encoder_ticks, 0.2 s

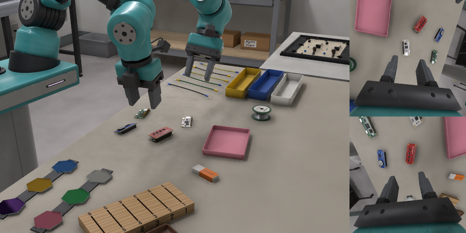R joints -16 52 79 -9 52 102, 719 -71 122, 0 22 -98, 98 17 3, 48. L joints -4 49 75 18 52 -76, 732 149 127, 7 -56 -82, -94 -31 14, 44. Camera 1312 -791 507, -52 74 -42, 82 57 0
1869,2636,2944,1945,2643,3203,48,2001,2604,2906,2250,2639,1181,44

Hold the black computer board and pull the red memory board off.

1852,2676,2935,1962,2583,3365,48,2008,2649,2841,2314,2709,1013,44
